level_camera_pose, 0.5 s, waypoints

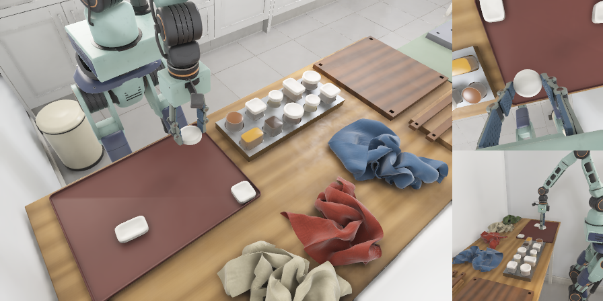R -80 558 505, -1 100 -1, -79 -1 -61, 58. Base. Camera 669, 2 78 62, 100 -2 0
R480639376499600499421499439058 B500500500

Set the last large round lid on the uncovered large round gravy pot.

R503640396500600500421500439048
